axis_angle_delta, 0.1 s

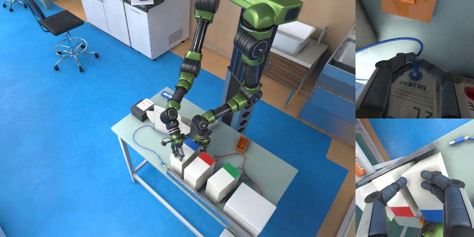R 480 350 1050, 2 35 -94, 9 -94 -34, 26, tips 0 -24 145, 12 20 145, -12 19 144. L 322 264 918, 15 -21 -96, -38 89 -26, 7, tips 0 16 143, 12 -6 146, -12 -10 146. Base. Camera 737 993 2206, -23 -60 -77, -93 36 0

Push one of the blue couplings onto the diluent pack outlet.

right position: -0.4 0.0 -1.4; rotation: -0.23 0.95 0.21 0.4; gripper: 3.1; thumb: 0.0 0.0 0.0; index: 0.0 0.5 0.3; middle: 0.0 0.6 0.4
left position: 0.8 0.5 0.0; rotation: -0.87 -0.49 0.00 0.1; gripper: 0.0; thumb: 0.0 -2.2 -1.0; index: 0.0 1.8 -1.0; middle: 0.0 1.8 -0.9
base: 0.0 0.0 0.0
